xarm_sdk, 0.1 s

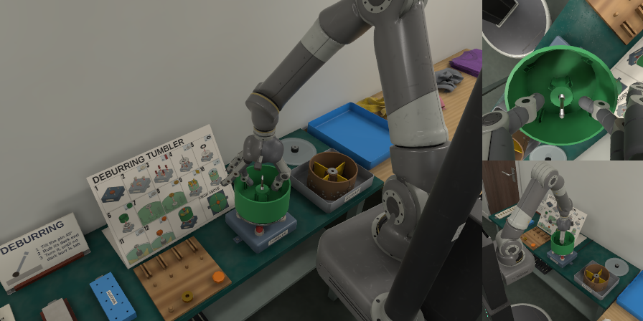R 492 88 996, 0 1 -100, 71 71 1, 55, tips 0 -41 175, 30 109 170, 0 36 177, -30 111 168. Base. Camera -245 574 1812, 67 -38 -64, -49 -87 -1
arm.set_servo_cartesian([492.1, 87.8, 996.1, 179.7, -0.5, 135.2])
arm.set_gripper_position(304)
arm.move_thumb(0.0, -41.4, 175.4)
arm.move_index(30.3, 108.6, 169.8)
arm.move_middle(0.0, 36.5, 177.5)
arm.move_ring(-30.3, 110.6, 167.8)
base.move(0.0, 0.0, 0.0)

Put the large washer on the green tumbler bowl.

arm.set_servo_cartesian([493.0, 88.1, 1030.9, 179.7, -0.5, 135.1])
arm.set_gripper_position(312)
arm.move_index(30.3, 121.1, 159.8)
arm.move_middle(0.0, 38.1, 177.4)
arm.move_ring(-30.3, 123.3, 158.4)
